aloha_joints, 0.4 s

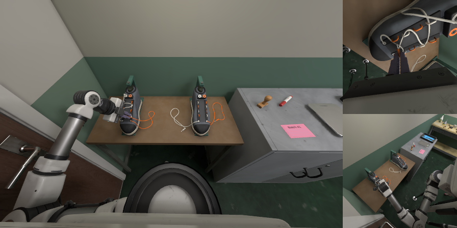R joints -101 74 78 116 85 83 -86, 629 244 114, 35 -31 -88, 87 -23 43, 5. Torso joints 616. Base. Camera 246 1 602, 63 1 -77, 1 -100 0
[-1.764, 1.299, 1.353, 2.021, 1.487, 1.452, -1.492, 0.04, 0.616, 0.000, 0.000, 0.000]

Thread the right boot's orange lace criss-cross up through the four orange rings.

[-1.776, 1.315, 1.376, 2.041, 1.601, 1.398, -1.644, 0.00, 0.616, 0.000, 0.000, 0.000]
